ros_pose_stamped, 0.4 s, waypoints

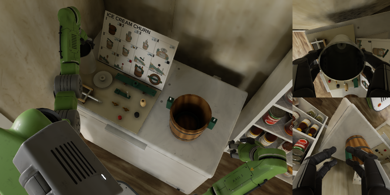R 573 -241 277, 27 36 -89, -80 60 0, 22, tips 18 -19 147, 18 19 147, -18 19 147, -18 -19 147. L 488 611 208, 0 0 -100, 100 0 0, 85, tips 19 52 147, 18 -49 147, -18 -49 147, -18 52 147. Base. Camera 97 -167 1370, 32 29 -90, 66 -75 0
right_pose: {position: {x: 0.5729, y: -0.2414, z: 0.2772}, orientation: {x: -0.433, y: 0.871, z: 0.103, w: 0.209}}
right_gripper: {position: 0.0217}
right_thumb: {thumb_x: 0.0184, thumb_y: -0.0188, thumb_z: 0.1466}
right_index: {index_x: 0.0184, index_y: 0.0189, index_z: 0.1467}
right_middle: {middle_x: -0.0184, middle_y: 0.0189, middle_z: 0.1467}
right_ring: {ring_x: -0.0184, ring_y: -0.0189, ring_z: 0.1467}
left_pose: {position: {x: 0.4882, y: 0.6106, z: 0.2076}, orientation: {x: 0.707, y: 0.708, z: 0.002, w: 0.002}}
left_gripper: {position: 0.0847}
left_thumb: {thumb_x: 0.0191, thumb_y: 0.0521, thumb_z: 0.1472}
left_index: {index_x: 0.0184, index_y: -0.0487, index_z: 0.1469}
left_middle: {middle_x: -0.0184, middle_y: -0.0490, middle_z: 0.1470}
left_ring: {ring_x: -0.0184, ring_y: 0.0518, ring_z: 0.1466}
base: {forward: 0.0000, left: 0.0000, turn_left: 0.000}

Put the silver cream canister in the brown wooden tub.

right_pose: {position: {x: 0.5731, y: -0.2425, z: 0.2768}, orientation: {x: -0.433, y: 0.870, z: 0.104, w: 0.210}}
right_gripper: {position: 0.0216}
right_thumb: {thumb_x: 0.0184, thumb_y: -0.0187, thumb_z: 0.1466}
right_index: {index_x: 0.0184, index_y: 0.0192, index_z: 0.1468}
right_middle: {middle_x: -0.0184, middle_y: 0.0192, middle_z: 0.1468}
right_ring: {ring_x: -0.0184, ring_y: -0.0193, ring_z: 0.1468}
left_pose: {position: {x: 0.5613, y: 0.5026, z: 0.2890}, orientation: {x: 0.621, y: 0.784, z: 0.000, w: 0.003}}
left_gripper: {position: 0.0702}
left_thumb: {thumb_x: 0.0186, thumb_y: 0.0179, thumb_z: 0.1433}
left_index: {index_x: 0.0184, index_y: 0.0047, index_z: 0.1316}
left_middle: {middle_x: -0.0184, middle_y: 0.0040, middle_z: 0.1319}
left_ring: {ring_x: -0.0184, ring_y: -0.0044, ring_z: 0.1316}
base: {forward: 0.0000, left: -0.0001, turn_left: 0.000}
